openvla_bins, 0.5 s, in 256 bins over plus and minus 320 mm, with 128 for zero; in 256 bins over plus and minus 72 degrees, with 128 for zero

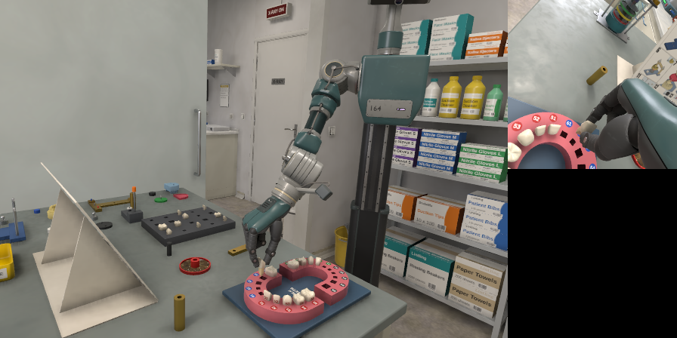R 17 200 708, -4 98 19, -89 5 -46, 2, tips 15 35 124, 16 60 125, 7 45 62, -10 43 56, -22 42 51. Base. Camera 459, 4 -98 -21

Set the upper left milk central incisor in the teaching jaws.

129 133 127 128 128 128 1 128 128 128 128 128 128 128 128 128 128 128 128 128 128 128 128 128 128
